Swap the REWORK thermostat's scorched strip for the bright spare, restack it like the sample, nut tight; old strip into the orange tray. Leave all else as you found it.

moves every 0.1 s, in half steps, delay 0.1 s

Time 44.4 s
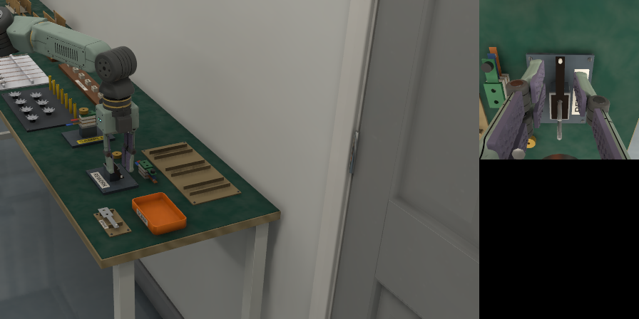C528 R440705612500600500415500448030e362643658

hold
R500502500
hold
hold
R500500500500500500478
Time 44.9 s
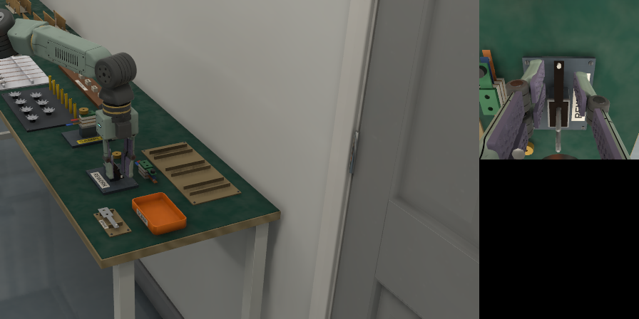C528 R440706612500600500415500448030e362644658

hold
hold
hold
hold
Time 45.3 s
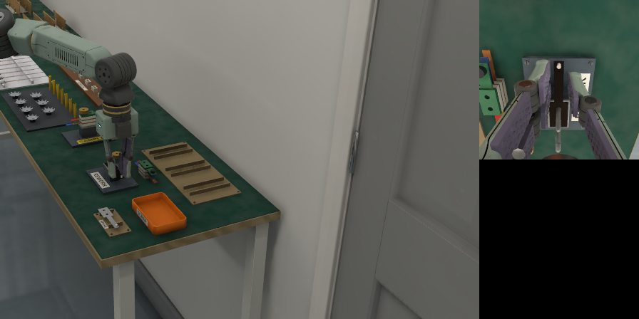C528 R440706612500600500415500448010e362644658

hold
hold
R500500500500500500497
R500496500
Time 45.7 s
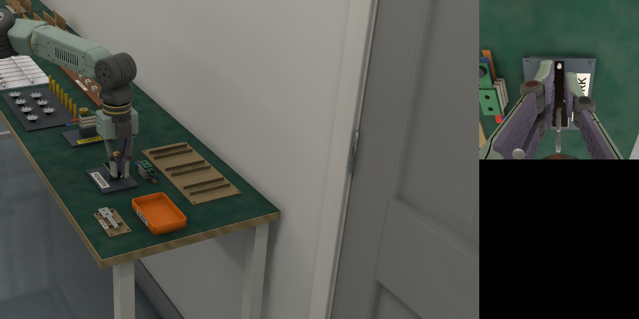C528 R440706612500600500415500448010e362644658

R500482500
R500468500
R500462500
R500460502
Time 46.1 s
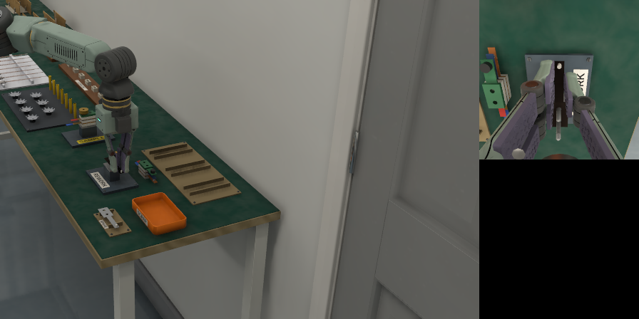C528 R440701612500600500415500448009e362641657

R500458500
R503458497
R508464490
R521472475
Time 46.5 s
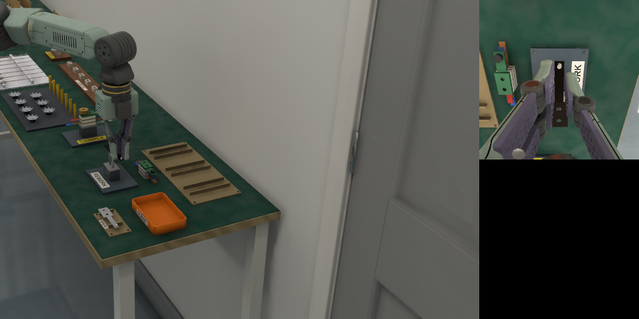C528 R441693611500600500415500448009e362637656

R539488454e554496478
R555504435
R567516422500502500500
R572524417
